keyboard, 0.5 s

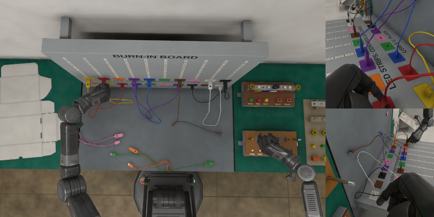R 485 1111 17, 1 59 81, -100 0 1, 16, tips 15 25 124, 15 69 125, 6 43 74, -10 40 66, -21 39 59. L -266 1088 248, -1 57 82, -100 -6 3, 4, tips 19 -33 124, 16 -59 125, 7 -45 62, -10 -44 55, -22 -42 51. Base. Camera 1275, 1 99 13, 100 -1 0

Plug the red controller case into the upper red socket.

L> w2 l1 x4 thumb -1 0 1
